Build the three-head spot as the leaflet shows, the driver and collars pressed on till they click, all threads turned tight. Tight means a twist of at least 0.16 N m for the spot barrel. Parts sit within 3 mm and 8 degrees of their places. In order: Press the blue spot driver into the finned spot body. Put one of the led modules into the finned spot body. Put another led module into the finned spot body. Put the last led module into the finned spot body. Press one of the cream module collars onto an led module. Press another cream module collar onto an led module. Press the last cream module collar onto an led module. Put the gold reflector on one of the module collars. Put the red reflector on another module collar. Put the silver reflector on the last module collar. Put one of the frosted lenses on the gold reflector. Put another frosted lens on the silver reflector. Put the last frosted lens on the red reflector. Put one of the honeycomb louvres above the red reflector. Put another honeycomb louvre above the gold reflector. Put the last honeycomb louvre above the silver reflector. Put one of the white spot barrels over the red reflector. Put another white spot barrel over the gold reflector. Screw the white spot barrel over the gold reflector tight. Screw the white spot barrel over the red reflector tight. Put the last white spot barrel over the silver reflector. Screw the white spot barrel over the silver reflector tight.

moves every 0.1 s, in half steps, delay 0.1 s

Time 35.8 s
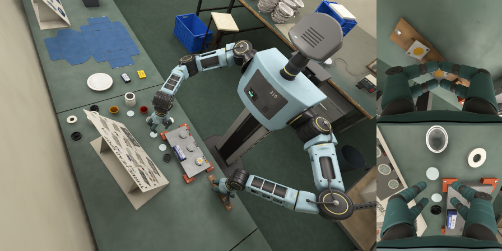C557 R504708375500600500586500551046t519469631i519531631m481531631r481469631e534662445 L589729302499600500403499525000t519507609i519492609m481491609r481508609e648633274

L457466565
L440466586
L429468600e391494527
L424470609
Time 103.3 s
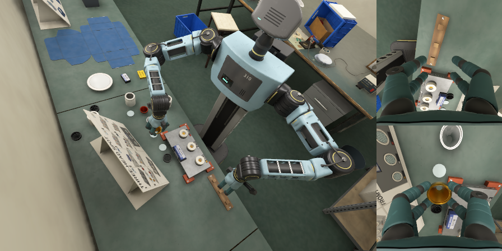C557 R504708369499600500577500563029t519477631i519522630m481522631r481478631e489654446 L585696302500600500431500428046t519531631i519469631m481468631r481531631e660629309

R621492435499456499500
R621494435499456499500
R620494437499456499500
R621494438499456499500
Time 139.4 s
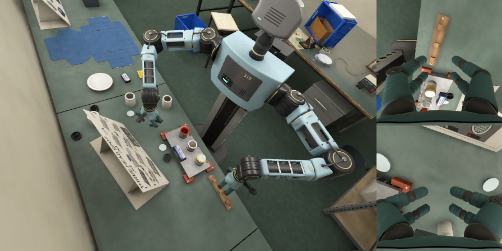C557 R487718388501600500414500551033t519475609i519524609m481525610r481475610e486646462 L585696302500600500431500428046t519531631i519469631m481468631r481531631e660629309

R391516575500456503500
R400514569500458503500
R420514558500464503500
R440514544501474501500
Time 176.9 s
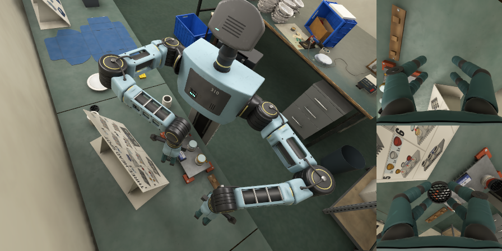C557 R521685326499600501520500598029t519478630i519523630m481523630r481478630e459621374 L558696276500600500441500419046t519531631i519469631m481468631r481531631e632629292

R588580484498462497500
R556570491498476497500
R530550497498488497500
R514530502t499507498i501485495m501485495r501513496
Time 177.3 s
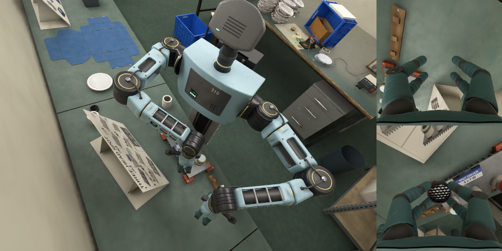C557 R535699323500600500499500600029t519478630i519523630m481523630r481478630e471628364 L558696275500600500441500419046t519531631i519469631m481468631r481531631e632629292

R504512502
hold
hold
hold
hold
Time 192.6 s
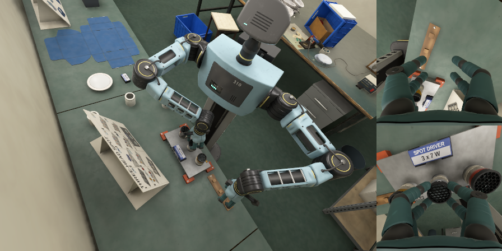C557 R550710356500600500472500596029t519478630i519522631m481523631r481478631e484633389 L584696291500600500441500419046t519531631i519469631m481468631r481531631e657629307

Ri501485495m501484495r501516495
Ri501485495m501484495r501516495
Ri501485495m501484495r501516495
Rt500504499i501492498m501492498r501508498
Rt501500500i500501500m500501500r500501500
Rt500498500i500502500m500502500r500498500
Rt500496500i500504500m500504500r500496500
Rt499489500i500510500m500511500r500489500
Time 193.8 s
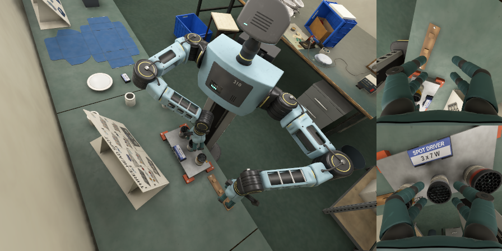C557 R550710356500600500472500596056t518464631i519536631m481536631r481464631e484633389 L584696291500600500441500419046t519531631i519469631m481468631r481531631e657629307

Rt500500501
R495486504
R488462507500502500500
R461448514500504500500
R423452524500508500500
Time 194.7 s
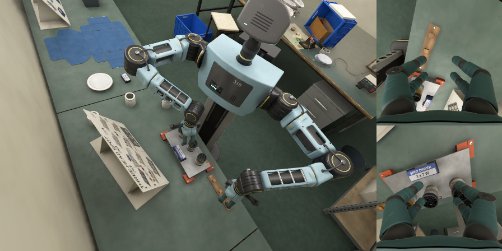C557 R534701361500600500478501598058t519463631i519537631m481537631r481463631e472627403 L583696291500600500441500419046t519531631i519469631m481468631r481531631e657629307

R364492541501516502500e457486627
R363492540501514502500
R363492540501514502500
R363490540501514502500
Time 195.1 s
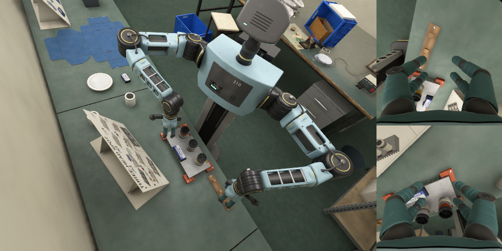C557 R514700367500600500486501599058t519463631i519537631m481537631r481463631e464625425 L583696291500600500441500419046t519531631i519469631m481468631r481531631e657629307

R362488543501516502500
R363486544501516502500
R364484549501516502500
R368484553501516502500
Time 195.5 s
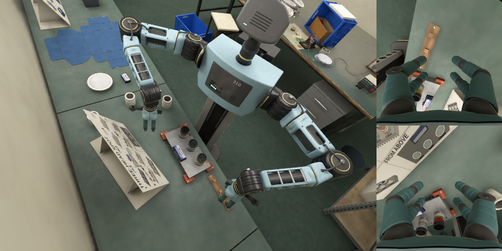C557 R489698374501600500495500600058t519463631i519537631m481537631r481463631e463626445 L583696291500600500441500419046t519531631i519469631m481468631r481531631e657629307

R370484559501516502500
R372484563501516502500
R371486561501516502500
R370488559501516502500
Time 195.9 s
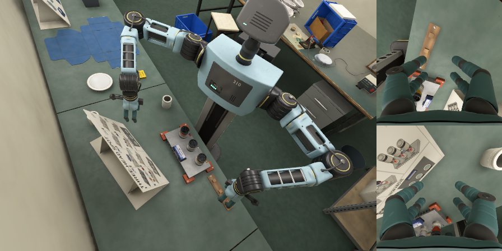C557 R470696382501600500503500600058t519463631i519537631m481537631r481463631e465627459 L583696291500600500441500419046t519531631i519469631m481468631r481531631e657629307

R368492553501516502500
R364498541500518503500
R364506521500516503500
R364518499501516502500e479488438 Le500500497
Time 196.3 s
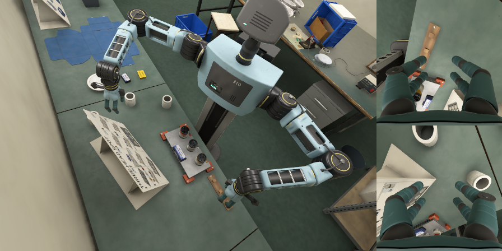C557 R448694391501600500513500599058t519463631i519537631m481537631r481463631e468628465 L583696291500600500441500419046t519531631i519469631m481468631r481531631e657629307

R375532476501514502500
R390548462501512504500
R419558461
R450558473501504504500
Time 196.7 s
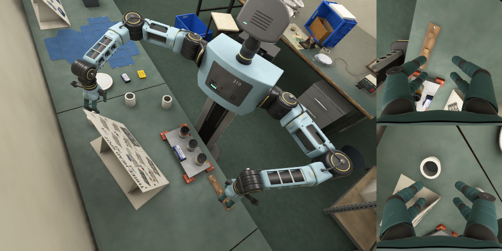C557 R424699390502600500522499597058t519463631i519537631m481537631r481463631e464627453 L583696291500600500441500419046t519531631i519469631m481468631r481531631e657629307

R476546485
R491526494
hold
hold
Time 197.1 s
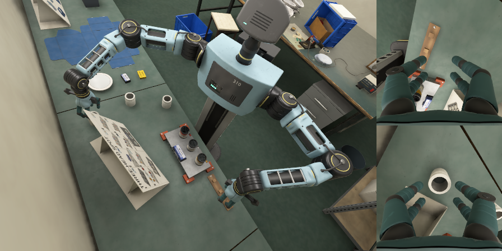C557 R417707387501600501524499597058t519463631i519537631m481537631r481463631e463630444 L583696291500600500441500419046t519531631i519469631m481468631r481531631e657629307

hold
R503500500
R503502500498500501500
R504518505
R504536505
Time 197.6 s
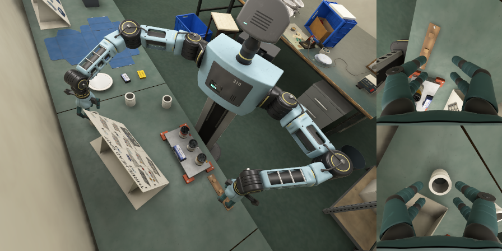C557 R417707386500600500524500597058t519463631i519537631m481537631r481463631e463630444 L583696291500600500441500419046t519531631i519469631m481468631r481531631e657629307

R505550506498500501500
R502552503
R502548503
R501540502
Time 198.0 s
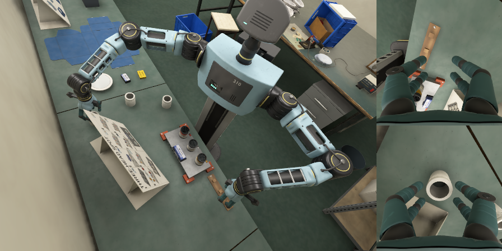C557 R417715387500600500524500597058t519463631i519537631m481537631r481463631e463633443 L583696291500600500441500419046t519531631i519469631m481468631r481531631e657629307

R503526500
hold
R503502500
hold
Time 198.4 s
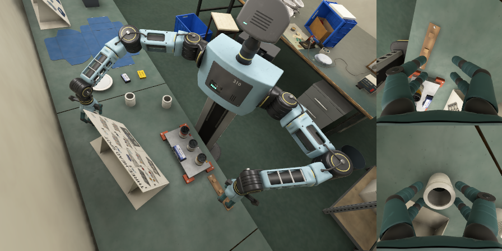C557 R417720387500600499524501597058t519463631i519537631m481537631r481463631e463635442 L583696291500600500441500419046t519531631i519469631m481468631r481531631e657629307

hold
Rt500512500i500488500m500488500r500512500
hold
Rt500501500i500497500m500497500r500503500
Rt500503499i500493499m500493499r500507499
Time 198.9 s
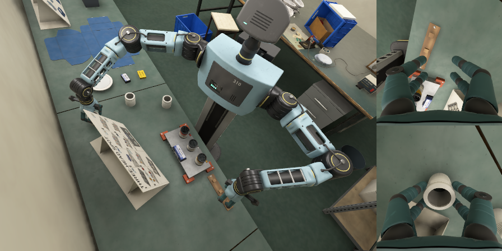C557 R417720387499600499524501597044t519470632i519530631m481530631r481471631e463635442 L583696291500600500441500419046t519531631i519469631m481468631r481531631e657629307

Rt500508497i500487497m500487497r500512497
Rt500512497i500483496m500483496r500517496
R501482502
R502454503t500509498i500484496
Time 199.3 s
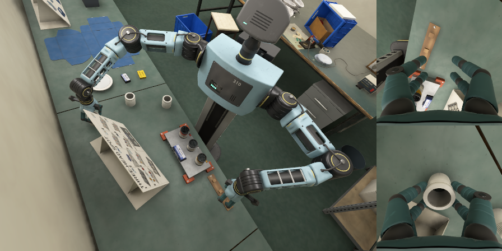C557 R417720387500600499524501597042t519471631i519529631m481528631r481472631e463635442 L583696291500600500441500419046t519531631i519469631m481468631r481531631e657629307

R508420507500496500500
R512390513500490500500
R525372517500486500500
R535364517500482500500e508458551 Le499500498
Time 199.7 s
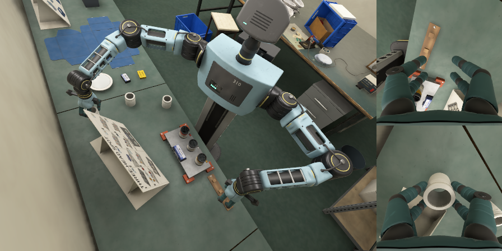C557 R418707388499600499521501598041t519471631i519529631m481528631r481472631e463631446 L583696291500600500441500419046t519531631i519469631m481468631r481531631e657629307

R552368509502482499500
R566376496502482499500
R582390479502486499500
R594402465
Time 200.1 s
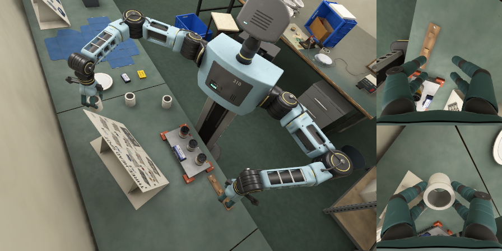C557 R426686389499600499511501599041t519471630i519529631m481528631r481472631e464625455 L583696291500600500441500419046t519531631i519469631m481468631r481531631e657629307

R605424457
R616448451500504497500
R623484451500510497500
R626520459500516497500e496494478
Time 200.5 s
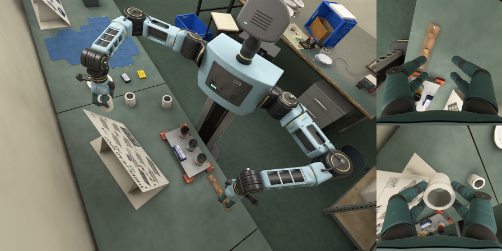C557 R441674382499600499509501600041t519471630i519529631m481528631r481472631e465622456 L583696291500600500441500419046t519531631i519469631m481468631r481531631e657629307

R621548472500518497500e497500482
R610562488500520497500e498504487
R592564499499516498500
R564558505499512498500
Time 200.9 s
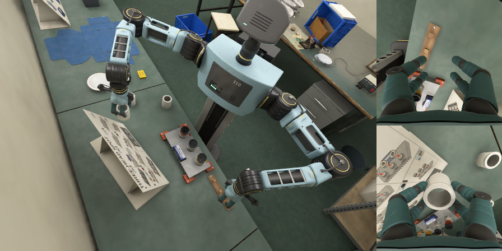C557 R460680376499600500519501598041t519471631i519529631m481528631r481472631e464622453 L583696291500600500441500419046t519531631i519469631m481468631r481531631e657630307

R539544506
R518524504
hold
hold
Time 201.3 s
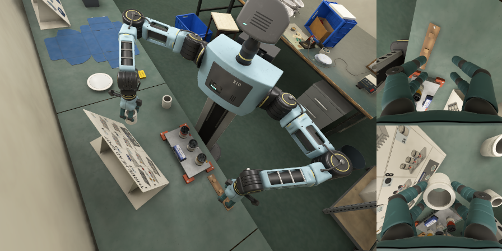C557 R469688377499600499524501597041t519471630i519529631m481528631r481472631e464624453 L583696291500600500441500419046t519531631i519469631m481468631r481531631e657630307

hold
B500500499
B499500493
B496500482
B493501468
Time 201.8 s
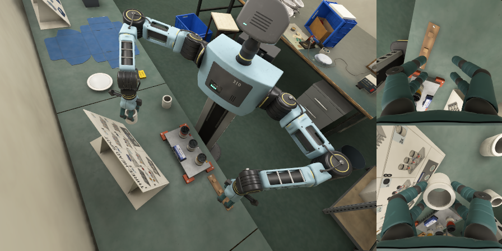C557 R469688378499600499525501597041t519471630i519529631m481528631r481472631e464624454 L582696291500600500440500420046t519531631i519469631m481468631r481531631e657630307

B490502455
B487502443
B485502434
B484502427
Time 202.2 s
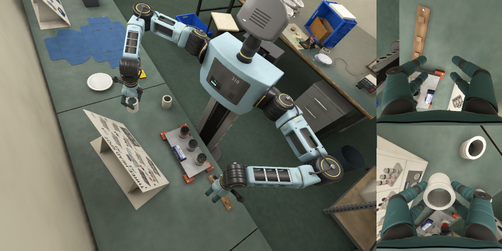C557 R468688398499600499538501593041t519471630i519529631m481528631r481472631e472624471 L568696296500600500430500429046t519531631i519469631m481468631r481531631e646630302

B483503422
B482503420
B482503421
B483502424
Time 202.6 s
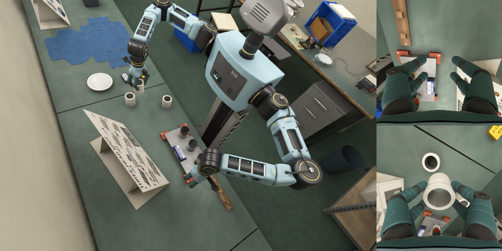C557 R472689430499600499557501582041t519471630i519529631m481528631r481472631e492624500 L547696308500600500416500446046t519531631i519469631m481468631r481531631e625630297

B485502429
B486502437
B488502447
B491501459
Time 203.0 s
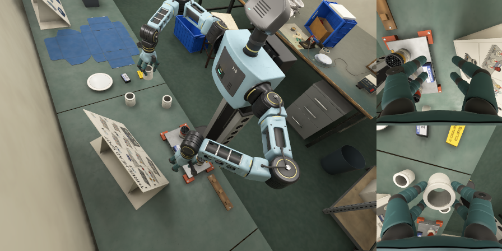C557 R481689457499600499572501569041t519471630i519529631m481528631r481472631e516624522 L531696323500600500407500463046t519531631i519469631m481468631r481531631e604630297

B494501472
B497501486
Rt499508499i501484496m501485496r501515496
hold
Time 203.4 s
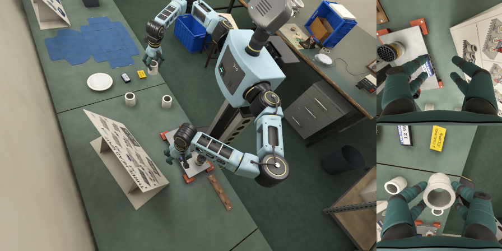C557 R486688466499600499577501564041t519471630i519529631m481528631r481472631e527624530 L527696329500600500405500470046t519531631i519469631m481468631r481531631e596630298

hold
hold
hold
L499502531t500506500i500494500m500494500r500506500
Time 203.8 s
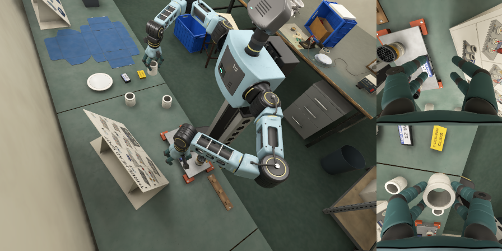C557 R486688466499600500577501564042t519471631i519529631m481528631r481472631e527624530 L527696328500600500405500470046t519531631i519469631m481468631r481531631e596630298

L492506560
L487510598m500495500
L484512621
L482514635
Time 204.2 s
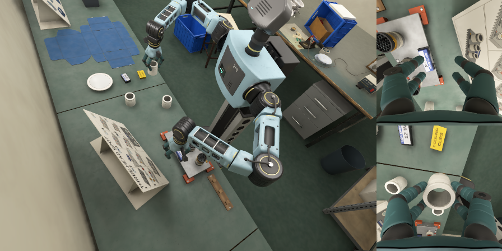C557 R486688466499600500577501564042t519471631i519529631m481528631r481472631e527624530 L525697339500600499405500470056t519536631i519464631m481463631r481536631e591630299

L483514639e398506540
L483514639
L483514639
L483514639
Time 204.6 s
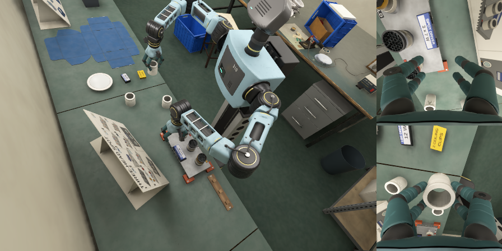C557 R486689466499600500577501564042t519471631i519529631m481528631r481472631e527624530 L522700362500600499405500470057t519537631i519463631m481463631r481537631e574631305

L483514639
L481512638
L481514638
L481512638
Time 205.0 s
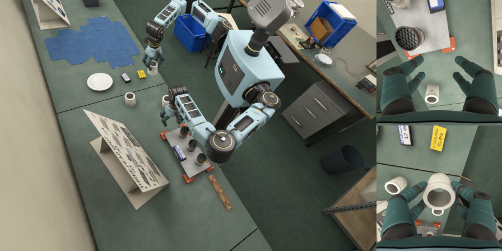C557 R486689466499600500577501564042t519471631i519529631m481528631r481472631e527624530 L519702382501600499405500470057t519537631i519463631m481463631r481537631e557634318

L483512639e431516611
L483512639e439512617
L481510636
L481510630
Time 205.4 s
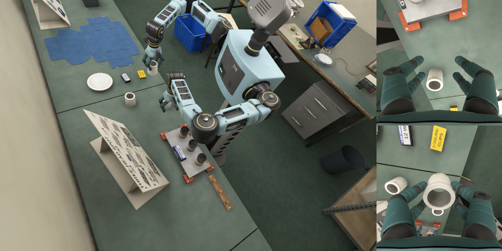C557 R486689466499600500577501564042t519471631i519529631m481528631r481472631e527624530 L515705408501600499405500470057t519537631i519463631m481463631r481537631e545637336

L484510621
L487510596
L491510570
L495506538
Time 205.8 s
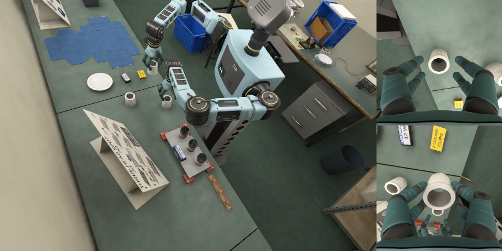C557 R486689466499600500577501564042t519471631i519529631m481528631r481472631e527624530 L512706428501600499405500470057t519537631i519463631m481463631r481537631e539639356

hold
hold
hold
hold
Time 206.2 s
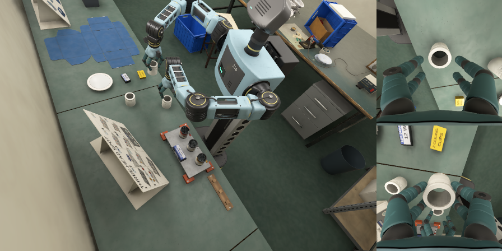C557 R486689466499600500577501564042t519471631i519529631m481528631r481472631e527624530 L512707431500600499405500470057t519537631i519463631m481463631r481537631e539640361

L501518496502500501500
L502538492
L502552492
L502554492
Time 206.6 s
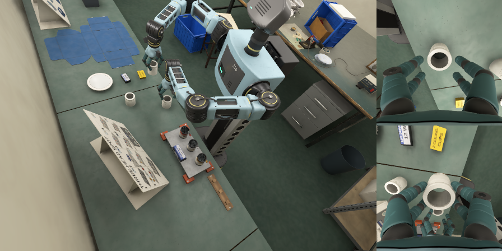C557 R486689466499600500577501564042t519471631i519529631m481528631r481472631e527624530 L512711431500600500405500470057t519537631i519463631m481463631r481537631e539641361

L503550497
L503542497
L504526499
L502512499501500502500
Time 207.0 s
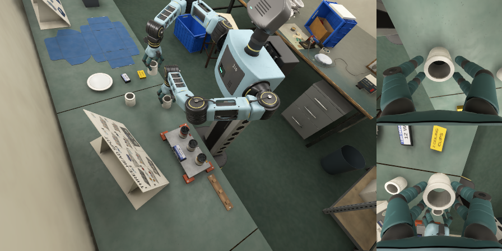C557 R486689466499600500577501564042t519471631i519529631m481528631r481472631e527624530 L512718430500600500405500470057t519537631i519463631m481463631r481537631e540645361

hold
hold
hold
Lt500494500i500506500m500506500r500494500
Lt500498500i500502500m500502500r500498500
